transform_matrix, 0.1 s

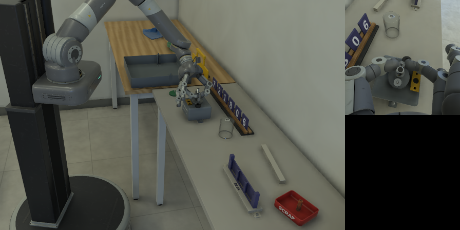R 603 140 106, 39 -71 -59, -86 -50 3, 8, tips 0 -19 157, 30 96 176, 0 13 160, -30 94 176. Base. Camera 590 -1248 829, -6 86 -51, 99 10 4
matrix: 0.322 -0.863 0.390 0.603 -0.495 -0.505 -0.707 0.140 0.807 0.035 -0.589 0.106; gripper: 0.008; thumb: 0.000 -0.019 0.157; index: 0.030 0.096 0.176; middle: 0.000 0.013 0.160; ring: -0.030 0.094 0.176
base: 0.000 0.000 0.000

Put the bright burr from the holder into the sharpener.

gripper: 0.000; thumb: 0.000 -0.016 0.156; middle: 0.000 0.008 0.158
